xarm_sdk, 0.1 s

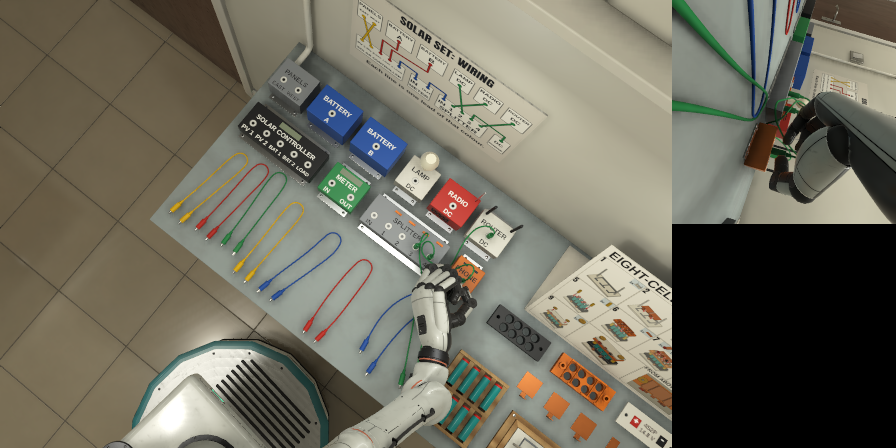R 775 -99 56, 92 -12 -37, 16 98 9, 10, tips 24 44 155, 25 89 157, 9 62 105, -14 57 94, -30 56 85. Base. Camera 496 43 1404, 12 11 -99, 71 -70 1
arm.set_servo_cartesian([775.3, -98.7, 55.6, 166.6, 67.5, 158.2])
arm.set_gripper_position(62)
arm.move_thumb(24.3, 44.3, 154.8)
arm.move_index(25.0, 89.2, 156.5)
arm.move_middle(8.9, 61.9, 104.9)
arm.move_ring(-13.8, 57.1, 93.5)
arm.move_little(-30.1, 55.8, 84.5)
base.move(0.0, 0.0, 0.0)

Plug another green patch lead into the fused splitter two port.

arm.set_servo_cartesian([766.3, -97.4, 70.7, 166.0, 67.6, 157.9])
arm.set_gripper_position(61)
arm.move_thumb(24.3, 43.9, 154.7)
arm.move_index(25.0, 88.7, 156.4)
arm.move_middle(9.2, 62.4, 104.6)
arm.move_ring(-13.9, 57.0, 93.5)
arm.move_little(-29.8, 55.8, 84.6)
base.move(0.0, 0.1, 0.0)
